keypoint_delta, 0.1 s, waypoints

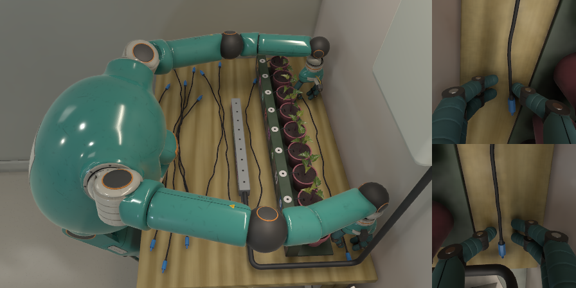R 371 992 420, 2 100 -7, 100 -1 4, 20, tips 0 -19 145, 12 18 146, -12 18 147. L 341 992 1023, 0 100 6, -98 1 -19, 20, tips 0 20 146, 12 -16 147, -12 -18 147. Base. Camera 1009, 0 78 62, 100 1 0

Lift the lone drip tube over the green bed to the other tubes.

R501508499506501502490501502t500504500i500496500m500495500 L505510501516500502481501495t500494500i500505500m500506500 B500500500
